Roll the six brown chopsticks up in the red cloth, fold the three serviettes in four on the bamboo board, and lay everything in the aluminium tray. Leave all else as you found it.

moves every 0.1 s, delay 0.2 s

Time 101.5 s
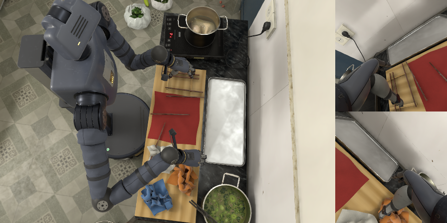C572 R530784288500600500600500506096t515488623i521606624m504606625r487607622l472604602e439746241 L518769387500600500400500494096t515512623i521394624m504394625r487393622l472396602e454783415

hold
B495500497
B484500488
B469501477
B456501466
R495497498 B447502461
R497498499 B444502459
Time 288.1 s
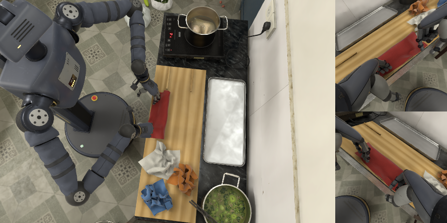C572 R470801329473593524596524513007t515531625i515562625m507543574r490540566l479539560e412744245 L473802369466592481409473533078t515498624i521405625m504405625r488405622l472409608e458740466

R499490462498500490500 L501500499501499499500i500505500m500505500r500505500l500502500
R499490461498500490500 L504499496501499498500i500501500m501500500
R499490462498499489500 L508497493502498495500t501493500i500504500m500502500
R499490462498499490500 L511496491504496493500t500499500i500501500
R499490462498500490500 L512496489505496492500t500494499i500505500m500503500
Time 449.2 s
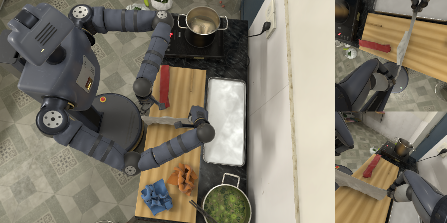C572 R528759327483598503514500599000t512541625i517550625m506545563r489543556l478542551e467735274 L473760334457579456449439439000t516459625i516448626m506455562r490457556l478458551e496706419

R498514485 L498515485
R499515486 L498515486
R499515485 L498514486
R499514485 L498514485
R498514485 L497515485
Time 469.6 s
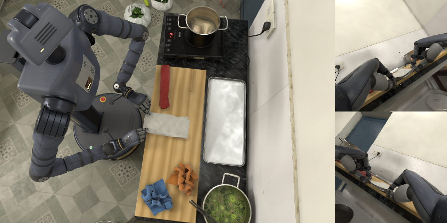C572 R473808326570557543557419514000t515537626i516552626m506544563r490542556l478542551e361769269 L475808350560557443448581526000t515463626i517449625m506455562r490458556l478458551e465765448

R511482499498500513500t501512496r499500501l501499501 L511482498504500510500i502509497m500500502e512484506
R510483499498500512500t500509497i501494498m500500502r500499502l501499502 L510483499503500510500t500488497i501507498m500500503r500501502l501501502e513483506
R511483499498501512500m500500503r500499503l501499502 L510484498503500510500m500501503r500501502
R512485499499501512500t500510497i500494498m500499503l500499502 L511486498503499510500m500501503r500501502l500501502
R513487499500501513500t500511497i501494498r500500502 L512487499503499509500r499501502
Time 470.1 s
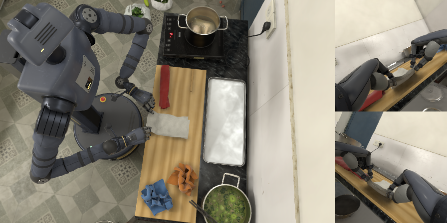C572 R478799325556573540574435517000t515537626i517551626m506545564r490542557l479541552e362769267 L481799349548571448433568530000t515462626i517447626m506455565r490458558l479459552e471757452

R514489498499501513500m500500502 L513488499502499508500
R514490498499501512500m500500501l501500501 L513489498501499508500m500500501l500500501
R514490499500501512500 L513490498501499509500r500500501
R514490499500501513500 L514490498502499508500e511483500
R514491498499501513500 L514491498502499508500e511483500
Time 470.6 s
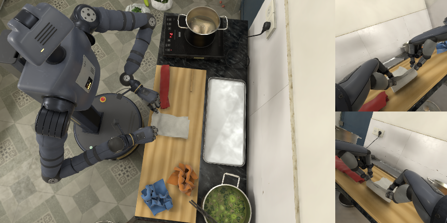C572 R485793324538584538587454515000t515537626i517551626m506544568r490542560l479540554e373774268 L487793348536580452422555531000t515461626i517447626m506456568r490459560l478460554e475750454

R515491498499501512500 L514491498501499508500e510483500
R516492498500501512500 L515492498501499508500
R516494498500502512500 L516493498501499508500
R517496498500502513500 L516496498501499508500
R518497498500502513500 L517497498501498508500
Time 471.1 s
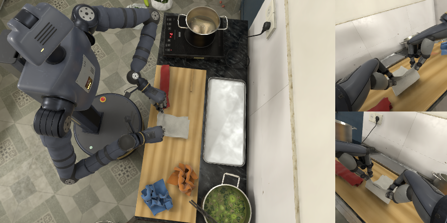C572 R492789323518591537596476514000t515537626i517551626m506544568r490542560l479540555e391777267 L495788347525586454414541531000t515461626i517447626m506456568r490459560l478460555e480742454

R519498498501502512500 L518498498501498508500
R519499498501502512500 L518498498501498507500
R519499498500502512500 L518499498501498507500e507487497
R519500498500502512500 L519500498500498507500e507487496
R521504497501503512500 L520504498500499508500
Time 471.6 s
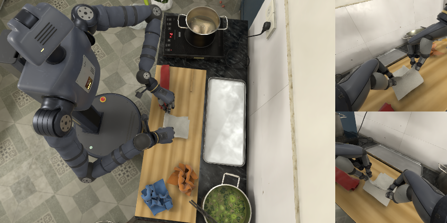C572 R501788322498593538600499510000t515537626i517551626m506544568r490542560l479540555e411777268 L503788346513589457408528529000t515461626i517447626m506456568r490459560l478460555e483736453

R523508497501503512500 L522508498500499508500
R525513497501502512500 L525512497500498508500
R527517496501502511500 L526516497501498508500
R527520496501503510500t501512497i501493498 L526519497501498508500e506496487
R525521497500503509500i501492497 L525521497501498507500i501509497e506497486
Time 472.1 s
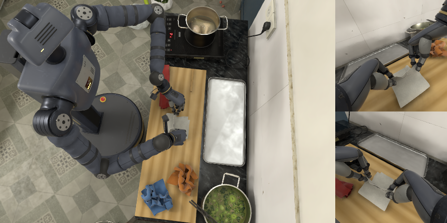C572 R513792321478589540598521506000t515537626i517551626m506544568r490542560l479540555e428774273 L515792345501590457404513526000t515461626i517447626m506456568r490459560l478460555e486731451

R523523497500503508500t501514496i501491497m500500499r500500499l500500499 L523522497501497506500t501487497i501510497r500500499
R520523497500503506500i502489496m500500498r500500498 L520522498501497505500t501487496i502511496m500500499l501500499
R515519498500502504500t501514496i502487496m500500497l500501498 L515519499501498504500t501486496i502513496m500500498r500499498l501499498
R510512498499501502500r500501498l500501498 L510513499m500500497r500499498
R505506499499501501500t501513496i501488496m500501498r500501498 L505506500500499501500t501489497i501510497
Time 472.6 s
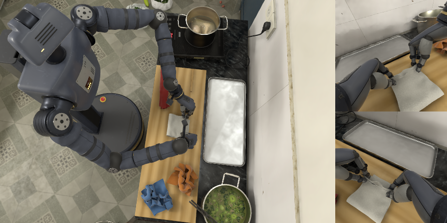C572 R525804319466584542593537501000t515538626i517553626m506544566r490542559l479540554e441770279 L527804343492591458402501522000t515460626i517446626m506456567r490459560l478460554e489731443

Rt501511497i501491497 Li501510497m500500501r500501500
Rt501510497i501492498m500500501r500499501l500500501 Lt501489497r500501501l500501501
Rm500499502r500499502l501499502 Lm500500502
Rm500499503 Lr500500501
Rr500500502 Lm500500501r500500501l501500501
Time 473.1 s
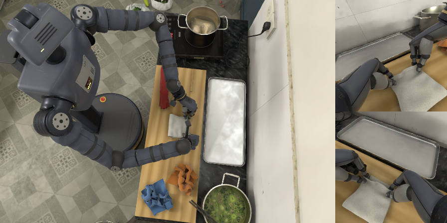C572 R527806319465584542592538500000t515538626i516553626m506544565r490542558l478541552e444769281 L529806343491590458402499521000t515461626i517446626m506456567r490459559l478460553e489732441

Rl500500501
Rm500500501
hold
R500500500500500499500i501492497 L500500500500500499500t501489497i501509497
R500499500500500495500t501504498i501496499m500500502r500499502l500500501 L500499500499500496500t501494498i501505498m500500502r500500502l500500502
R501499500500500491500t501497499i500504500m500500505r500498503l500500503 L500499499499500492500t500502499i499496500m500500505r500502503l500500503
R500500500500500490500t500493499i499508499m500500506r500499505 L500499499498500491500t500506498i498488501m500500506r500502504l500500503
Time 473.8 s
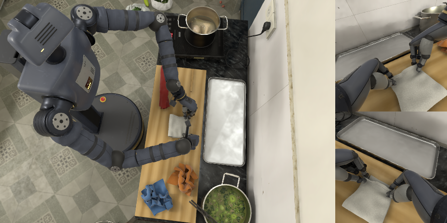C572 R527806319466584542593537500000t515539625i516554626m506544568r490542560l479540554e443769281 L529806343491590458402500521000t515461626i516446626m506456568r490459560l479460554e489733441

R500500500500500490500t500492500i499509499 L501499499498500491500t500507498i498485501r500501503e494511504
R501500500500500490500t500494500r500500502l500500502 L501500500498500491500r500500502l500500502
R501500500501500489500t500498500r500500501 L501499500498500491500t500503500i499495499
R500500500501500489500 L501500500498500491500i500502498r500499501l500501501
R501500500500500490500l500499501 L501500499498500491500
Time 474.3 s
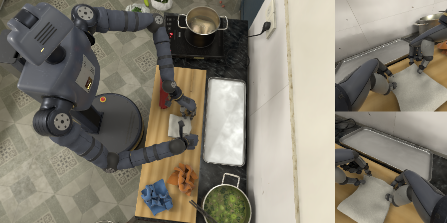C572 R528806319481589542598520500006t515531625i516561625m506544574r490540565l478540558e437773279 L530805342505590456404516521007t515468624i515436627m506456574r490460565l479460558e486739443

R503500500500500493500i500499500l501499501 L502500499498500494500
R504500500500500496500 L504500499499500496500
R506500499500500497500 L507500499499500496500
R508500499500500496500 L508500498499500496500
R509499499500500495500 L508500498499500496500e500503497
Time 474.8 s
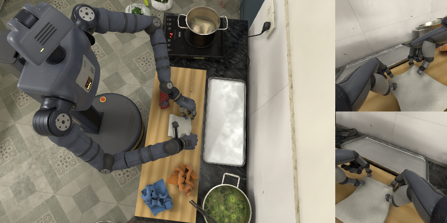C572 R530806319495591542600505500007t515531624i516562625m506544574r490540566l479539560e431775278 L532805342517587453406529520007t515469625i515438625m506456574r490460566l478461559e483744444

R509500499500500494500 L508500498499500496500e500503497
R509500498500500494500 L509501499499500495500e498505497
R508500498500500495500 L508501499499500495500
R506499499500500496500 L506500499499500496500
R504498499500501497500 L505498499
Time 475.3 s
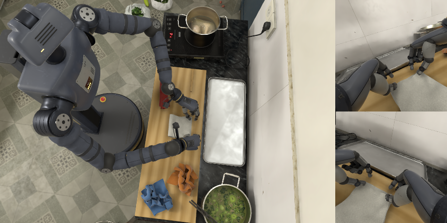C572 R535806318503591542600496501006t515531624i516562625m506544574r490540566l479539560e432776279 L537805341523584452409537520007t515469625i515438625m506456574r490460566l478461559e482747442

R503494498 L503494500
R503488497 L503487501
R503480494 L504479503
R504474492 L506474503
R504472492 L506472504e507481508
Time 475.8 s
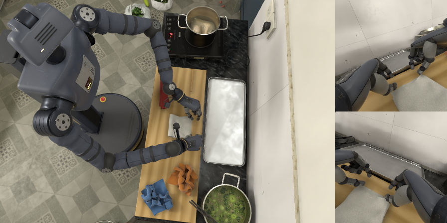C572 R538803317508590542600492500006t515531624i516562625m506544574r490540566l479539560e432775279 L539803341526583451410540520007t515469625i515438625m506456574r490460566l478461559e482746442

R504474493 L505473503e507480507
R504479494 L504478502e506484504
R503485495 L503485502e504489503
L502493501e502495501
R500498499 Le500499500
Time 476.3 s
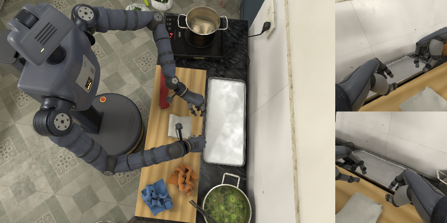C572 R540790313508590542600491500006t515531624i516562625m506544574r490540566l479539560e437771276 L542789343526583451410540520007t515469625i515438625m506456574r490460566l478461559e486737446

hold
hold
hold
hold
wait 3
R495496502499499501500t500496500i499504500 L495496506501500501500t500504500i499495500
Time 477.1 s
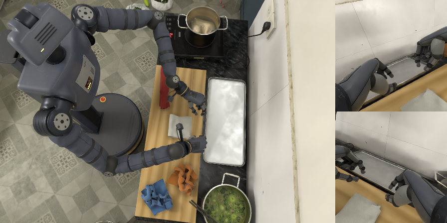C572 R540788313508590542600492500006t515531624i516562625m506544574r490540566l479539560e437771275 L543787343526583451410540520007t515469625i515438625m506456574r490460566l478461559e486736446

R489492504t500493500i499508500 L490492513502500503500t500507500i499493500
R482487506498499502500 L485487521504500506500t500506500i500493500
R477484508497499503500i500504500 L480484525505501508500e500470523
R475483508496498503500 L478483527505501508500e498467525
R475483508496498504500 L478483528506501509500
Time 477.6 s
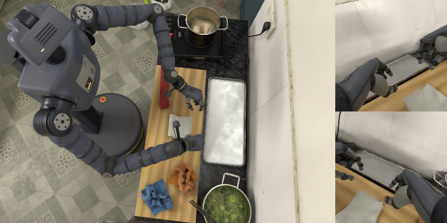C572 R534784314505592540600494501016t515525625i515569625m506544574r490540566l479539560e436771274 L538783350521587455408533521016t515475625i515431625m506456574r490460566l478461559e486732451

R476483508497499504500 L479483528506501509500
R476483508497499503500 L479483528506501509500
R475483508497498503500 L478484529506501509500
R475483508497498504500 L478483528506501509500
R476483508497498504500 L479484528506501509500
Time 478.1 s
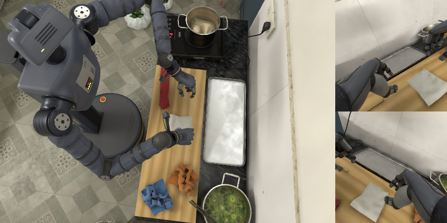C572 R521775318499594534600500504017t515525624i515569625m506544574r490540566l479539560e434770271 L525775365507593463405517525017t515476625i515430625m506456574r490460566l478461559e483716465

R476483508496498504500e503497498 L479484528506501509500e485475520
R476483508496498504500 L479483528506501509500
R476483508497499504500 L479484527506501509500
R481486506497499503500 L483487522505501508500
R487490504498499502500 L488491516503501506500
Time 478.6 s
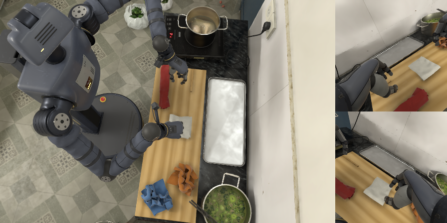C572 R508767322493596528600506506017t515525624i515569625m506544574r490540566l479539560e435768269 L514767379493596472404501527017t515476625i515430625m506456574r490460566l478461559e474703476

R493496503 L494495508502501503500
R498499501
hold
hold
hold
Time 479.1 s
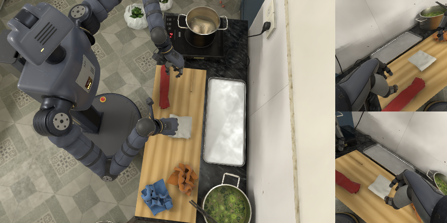C572 R502763324490596525599509507017t515525624i515569625m506544574r490540566l479539560e437767270 L508763386484596477404491528017t515476625i515430625m506456574r490460566l478461559e469700481

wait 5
B500500497
B500500491
B500500484
B500500477
R499500499 L500500499 B500500470
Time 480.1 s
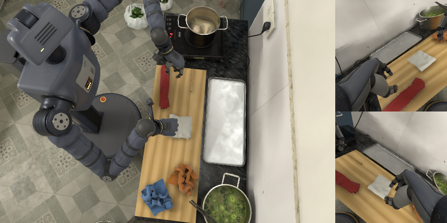C572 R502763324490596525599509506017t515525624i515569625m506544574r490540566l479539560e436767269 L509763386484596477405491528017t515476625i515430625m506456574r490460566l478461559e470700480

B500500463
B500500457
R500500499 B500500451
L500500499 B500500446
B500500441
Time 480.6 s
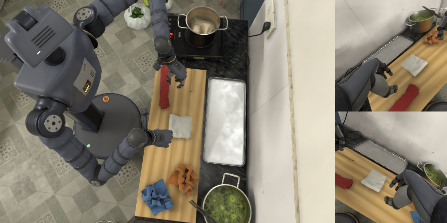C572 R495763310493596526599509494017t515525624i515569625m506544574r490540566l479539560e424767264 L510763370482596480409491540017t515476625i515430625m506456574r490460566l478461559e483700469

B500500436
B500500431
R499500499 B500500427
L499500499 B500500424
B500500421
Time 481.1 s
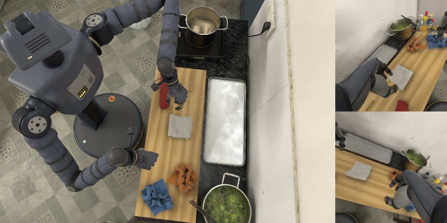C572 R481763289498596527596509474017t515525624i515569625m506544574r490540566l479539560e400767258 L508763345478596484419491558017t515476625i515430625m506456574r490460566l478461559e504700445

B500500419
B500500417
B500500416
B500500415
B500500415
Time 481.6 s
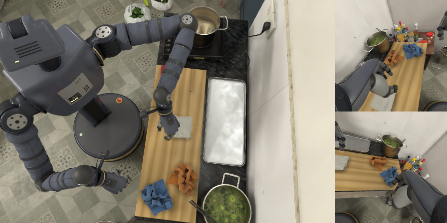C572 R451763263507596526583509445017t515525624i515569625m506544574r490540566l479539560e367767260 L495763308474596492442491581017t515476625i515430625m506456574r490460566l478461559e522700406

B500500416
B500500417
B500500418
B500500420
B500500424
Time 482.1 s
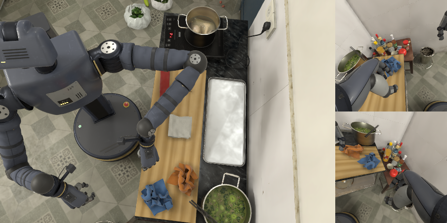C572 R415763248515596523561509421017t515525624i515569625m506544574r490540566l479539560e334767272 L471763277473596500470491595017t515476625i515430625m506456574r490460566l478461559e527700362

B500500427
B500500431
B500500435
B500500440
B500500445
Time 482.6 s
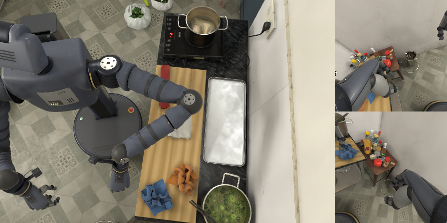C572 R381763245521596518537509407017t515525624i515569625m506544574r490540566l479539560e309767291 L442763258474596508498491600017t515476625i515430625m506456574r490460566l478461559e521700323

L501499501 B500500451
R501499500 B500500457
B500500464
R501500500 B500500470
L501500500 B500500476
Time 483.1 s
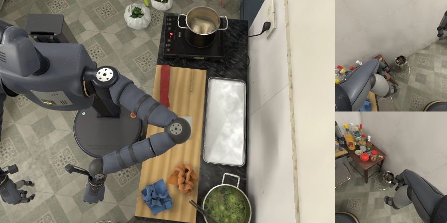C572 R357763249524596513517509402017t515525624i515569625m506544574r490540566l479539560e296767308 L419763249476596513518491598017t515476625i515430625m506456574r490460566l478461559e509700298

B500500483
R501500500 L501500500 B500500490
hold
hold
hold
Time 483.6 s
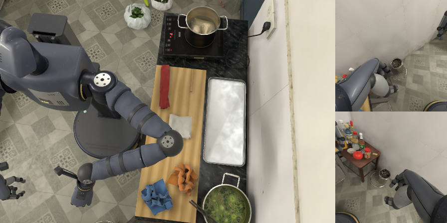C572 R347763252525596511509509401017t515525624i515569625m506544574r490540566l479539560e291767315 L410763247477596515526491596017t515476625i515430625m506456574r490460566l478461559e503700289

hold
hold
hold
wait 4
B503500500
B511500501
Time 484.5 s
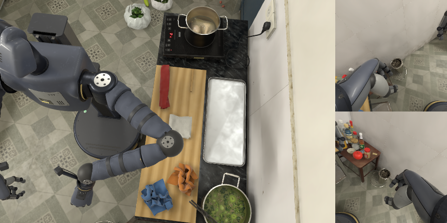C572 R347763252525596511509509401017t515525624i515569625m506544574r490540566l479539560e291767315 L410763247477596515526491596017t515476625i515430625m506456574r490460566l478461559e503700289

B523500503
B535500505
B544500507
B552500509
B559501510
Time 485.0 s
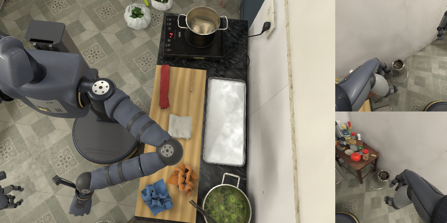C572 R347763241525596511510509401017t515525624i515569625m506544574r490540566l479539560e291767306 L410762236477596515525491597017t515476625i515430625m506456574r490460566l478461559e503700281

B563501510
B565501509
B566501509
B564501509
B560500508
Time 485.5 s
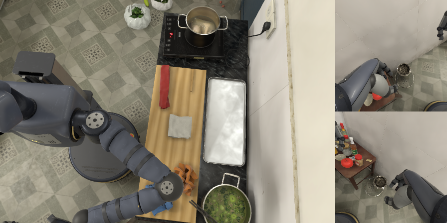C572 R349763206524596512514509401017t515525624i515569625m506544574r490540566l479539560e290767271 L411763204476596514521491597017t515476625i515430625m506456574r490460566l478461559e503700253

B554500507
B546500508
B536500507
B526500504
B515500502
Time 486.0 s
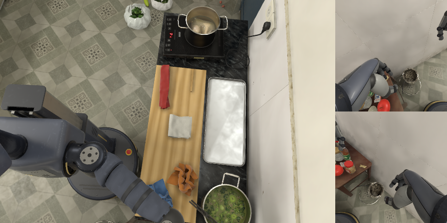C572 R350763175524596513517509402017t515525624i515569625m506544574r490540566l479539560e290767237 L413763175476596514518491598017t515476625i515430625m506456574r490460566l478461559e503700226

B505500502
B500500506
B499500513
B499500520
B500500527
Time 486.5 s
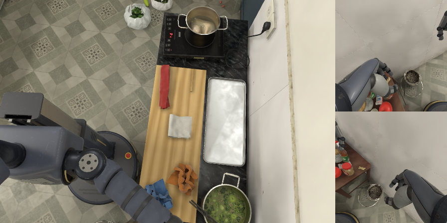C572 R352763170524596513519509402017t515525624i515569625m506544574r490540566l479539560e290767228 L415763171476596513516491598017t515476625i515430625m506456574r490460566l478461559e504700220

R501500499 L501500500 B500500534
R501500500 B500500541
B500500547
B500500553
L501500500 B500500558
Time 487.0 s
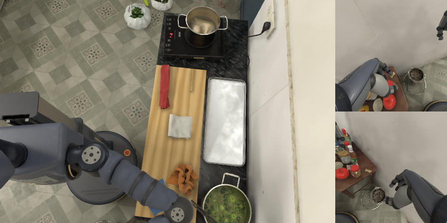C572 R367763167522596516530509405017t515525624i515569625m506544574r490540566l479539560e298767219 L429763176474596510504491599017t515476625i515430625m506456574r490460566l478461559e511700234

B500500563
B500500567
R501499501 B500500572
B500500576
B500500579
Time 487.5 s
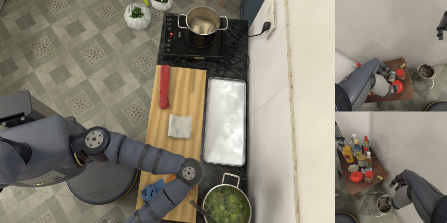C572 R396763167518596521552509415017t515525624i515569625m506544574r490540566l479539560e315767202 L454763190473596504481491598017t515476625i515430625m506456574r490460566l478461559e520700265

R500500500 B500500580
L500500501 B500500582
B500500584
B500500585
B500500585
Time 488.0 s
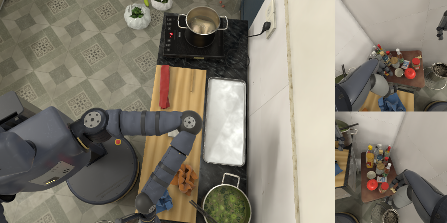C572 R431763177511596525575509434017t515525624i515569625m506544574r490540566l479539560e344767186 L480763216473596495453491588017t515476625i515430625m506456574r490460566l478461559e520700306

B500500584
B500500583
B500500581
B500500579
B500500576
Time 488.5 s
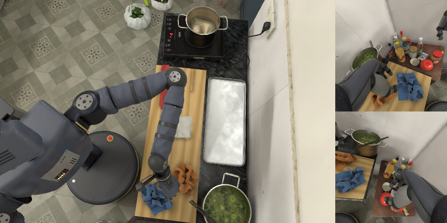C572 R464763198502596527592509461017t515525624i515569625m506544574r490540566l479539560e378767179 L498763251476596487428491569017t515476625i515430625m506456574r490460566l478461559e508700349

B500500572
B500500567
B500500563
B500500558
L500500499 B500500553
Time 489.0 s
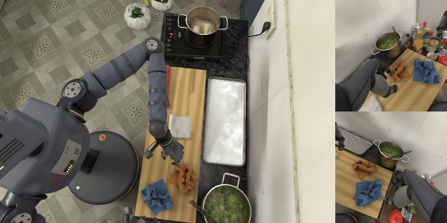C572 R485763224495596527599509487017t515525624i515569625m506544574r490540566l479539560e408767182 L504763284480596481412491546017t515476625i515430625m506456574r490460566l478461559e486700382

B500500546
R499500499 B500500540
B500500534
B500500527
B500500520
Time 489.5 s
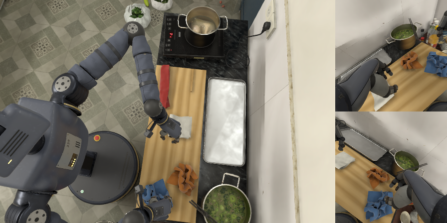C572 R495763243490596525599509505017t515525624i515569625m506544574r490540566l479539560e428767189 L503763305484596478405491530017t515476625i515430625m506456574r490460566l478461559e467700400

R500500499 L500500499 B500500513
B500500506
hold
hold
hold
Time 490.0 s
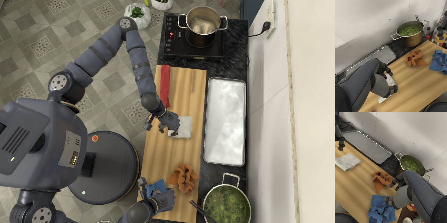C572 R497763249489596525599509510017t515525624i515569625m506544574r490540566l479539560e435767193 L502763312485596477403491525017t515476625i515430625m506456574r490460566l478461559e459700405

hold
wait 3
R500505502500504501500
R501510505501508501500
R502517508502512502500
R502521509502515503500
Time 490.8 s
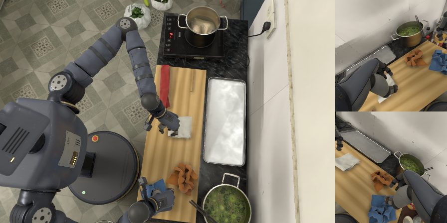C572 R497764250489596526599510506017t515525624i515569625m506544574r490540566l479539560e434768193 L502763312485596477404491525017t515476625i515430625m506456574r490460566l478461559e459700405

R503523510502517503500
R503524510502517503500
R502524510502517503500
R502523510502518503500
R502523511502518503500
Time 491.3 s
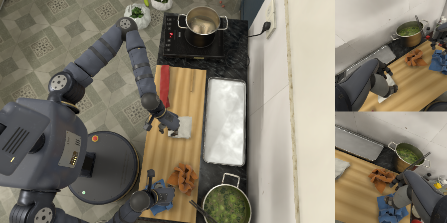C572 R499776255492594532596516478017t515525624i515569625m506544574r490540566l479539560e431774200 L502763312485596477404491525017t515476625i515430625m506456574r490460566l478461559e459700405

R502523510501517503500
R502525510501516503500 L500500501
R503526510502515503500
R503531509502511502500
R503535507501507501500e491504501
